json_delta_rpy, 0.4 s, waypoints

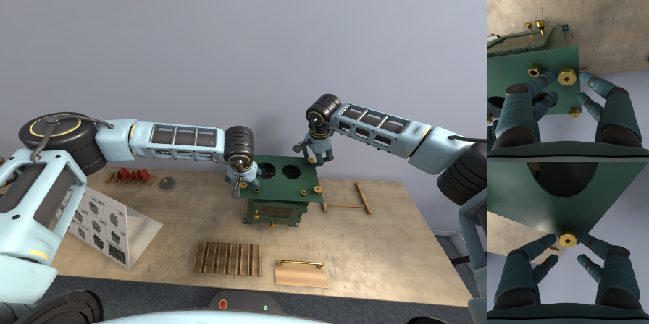R 571 -233 302, 12 -23 -97, 89 46 0, 31, tips 18 -24 131, 19 24 131, -19 23 131, -19 -24 131. L 457 22 301, 26 -4 -97, 15 99 0, 32, tips 19 24 131, 19 -24 132, -19 -23 131, -19 23 131. Base. Camera 132 4 784, 64 4 -77, 6 -100 0

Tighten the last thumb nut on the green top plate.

{"right": {"position": {"x": -0.7, "y": -0.7, "z": -0.9}, "rotation": {"roll": 0.0, "pitch": 0.1, "yaw": -2.3}, "grip": 0.18, "thumb": {"thumb_x": 0.0, "thumb_y": 5.0, "thumb_z": 0.0}, "index": {"index_x": 0.0, "index_y": -6.0, "index_z": 0.0}, "middle": {"middle_x": 0.0, "middle_y": -4.0, "middle_z": 0.0}, "ring": {"ring_x": 0.0, "ring_y": 5.0, "ring_z": 0.0}}, "left": {"position": {"x": -0.6, "y": -1.3, "z": 0.8}, "rotation": {"roll": 0.0, "pitch": 0.1, "yaw": -2.3}, "grip": 0.18, "thumb": {"thumb_x": 0.0, "thumb_y": -5.0, "thumb_z": 0.0}, "index": {"index_x": 0.0, "index_y": 6.0, "index_z": 0.0}, "middle": {"middle_x": 0.0, "middle_y": 5.0, "middle_z": 0.0}, "ring": {"ring_x": 0.0, "ring_y": -5.0, "ring_z": 0.0}}}
